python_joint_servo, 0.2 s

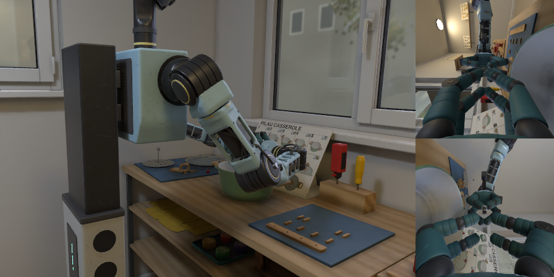R joints 30 12 -33 70 -65 65 91, 507 62 205, -1 100 0, 0 0 100, 15, tips 19 -15 109, 19 16 108, -19 16 109, -19 -16 109. L joints 49 46 -71 72 -14 66 68, 505 98 203, 1 -100 0, 0 0 -100, 0, tips 19 7 131, 19 -9 131, -19 -6 130, -19 6 130. Torso joints 741. Base. Camera -342 -890 446, 56 81 -16, 83 -56 1
right.servo_j([0.523, 0.214, -0.579, 1.228, -1.133, 1.131, 1.586])
right.gripper.move(0.015)
right.move_thumb(0.019, -0.015, 0.109)
right.move_index(0.019, 0.016, 0.108)
right.move_middle(-0.019, 0.016, 0.109)
right.move_ring(-0.019, -0.016, 0.109)
left.servo_j([0.850, 0.802, -1.237, 1.253, -0.251, 1.150, 1.195])
left.gripper.move(0.000)
left.move_thumb(0.019, 0.007, 0.131)
left.move_index(0.019, -0.009, 0.131)
left.move_middle(-0.019, -0.006, 0.130)
left.move_ring(-0.019, 0.006, 0.130)
torso.move(0.741)
base.move(0.000, 0.000, 0.000)

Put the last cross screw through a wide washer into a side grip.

right.servo_j([0.529, 0.192, -0.593, 1.218, -1.143, 1.112, 1.584])
right.gripper.move(0.013)
right.move_index(0.019, 0.015, 0.109)
right.move_middle(-0.019, 0.015, 0.108)
right.move_ring(-0.019, -0.015, 0.108)
left.move_thumb(0.019, 0.001, 0.129)
left.move_index(0.019, 0.003, 0.126)
left.move_middle(-0.019, 0.002, 0.126)
left.move_ring(-0.019, -0.002, 0.126)
